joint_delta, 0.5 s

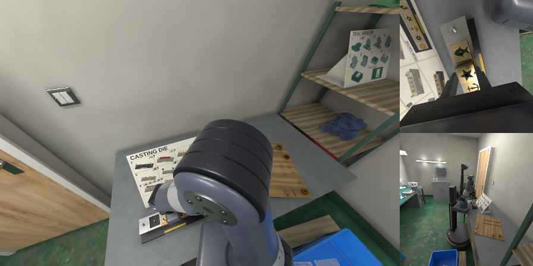R joints -73 30 116 -11 35 144, 177 297 104, 11 -5 -99, -87 -48 -7, 42. Torso joints 537. Base. Head 9 45. Camera 20 168 765, 70 11 -71, 16 -99 0

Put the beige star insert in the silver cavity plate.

R499509499497497504490 B500500500
